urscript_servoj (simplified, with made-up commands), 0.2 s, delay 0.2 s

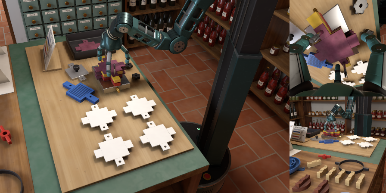R joints -19 17 107 -31 -96 -138, 487 76 102, -1 -1 -100, -82 57 0, 133, tips 0 -75 153, 65 38 153, -65 37 153. Torso joints 742. Base. Camera 363 1169 856, -3 -76 -65, -100 -1 6
servoj([-0.3235, 0.2889, 1.8629, -0.5473, -1.6754, -2.4080])
rq_move(25)
set_thumb([0.000, -0.075, 0.153])
set_index([0.065, 0.038, 0.153])
set_middle([-0.065, 0.037, 0.153])
set_torso([0.742])
set_base([0.000, 0.000, 0.0000])

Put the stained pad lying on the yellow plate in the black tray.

servoj([-0.3221, 0.2742, 1.8440, -0.5451, -1.6454, -2.3799])
rq_move(72)
set_thumb([0.000, -0.062, 0.153])
set_index([0.056, 0.033, 0.153])
set_middle([-0.051, 0.029, 0.153])
set_base([0.000, 0.000, 0.0003])
